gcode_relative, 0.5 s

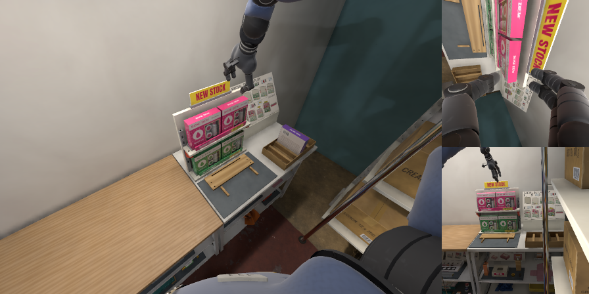R 807 -236 1422, 48 1 -88, 79 42 44, 60, tips 0 -42 176, 15 40 178, -15 40 178. Base. Camera 135 -25 1745, 68 -14 -72, -20 -98 0

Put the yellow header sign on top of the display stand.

G91 G1 X-41.9 Y-64.0 Z-15.6 A3.6 B-10.0 C0.2 S59.7
